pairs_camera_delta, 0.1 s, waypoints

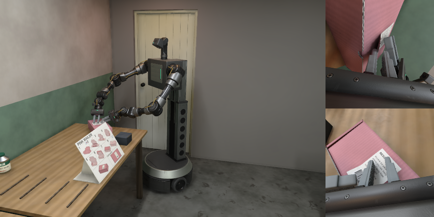R -591 118 2155, 1 85 -53, -100 0 -1, 25. L -529 107 2178, -92 37 7, -37 -81 -45, 12. Base. Camera 816, 1 -96 -28

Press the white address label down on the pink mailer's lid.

R: position x=+1 y=+6 z=+4 rotation rx=+1.0 ry=-0.3 rz=-0.4 | L: position x=+18 y=-3 z=+8 rotation rx=-0.3 ry=+0.2 rz=+0.0 grip=-1 | base forward=+0 left=+0 turn_left=+0.0
